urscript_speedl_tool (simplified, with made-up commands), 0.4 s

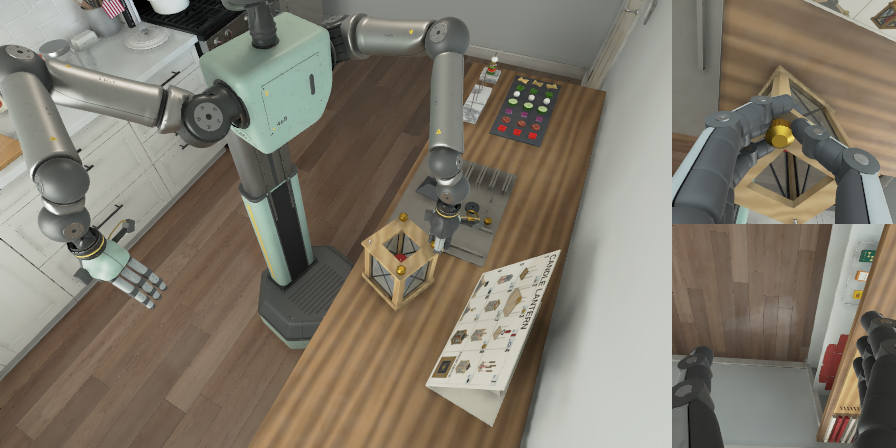R -505 765 431, 0 100 0, 94 -1 -33, 126, tips 0 -75 145, 23 74 147, 0 74 147, -23 74 147. L 235 965 646, 0 100 -1, -32 -1 -95, 16, tips 0 15 144, 23 -1 145, 0 -19 146, -23 -14 147. Base. Camera 1188, -5 80 60, 100 6 0

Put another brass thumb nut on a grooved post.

right: speedl(in_tool([0.000, 0.000, 0.000, 0.00, 0.00, 0.00]), a=5)
right: rq_move(0)
right: set_thumb([0.000, 0.000, 0.000])
right: set_index([0.000, 0.000, 0.000])
right: set_middle([0.000, 0.000, 0.000])
right: set_ring([0.000, 0.000, 0.000])
left: speedl(in_tool([-0.011, 0.012, 0.000, 0.00, -0.01, 2.11]), a=5)
left: rq_move(252)
left: set_thumb([0.000, 0.002, 0.001])
left: set_index([0.000, 0.000, 0.000])
left: set_middle([0.000, 0.000, 0.000])
left: set_ring([0.000, 0.000, 0.000])
set_base([0.000, 0.000, 0.000])
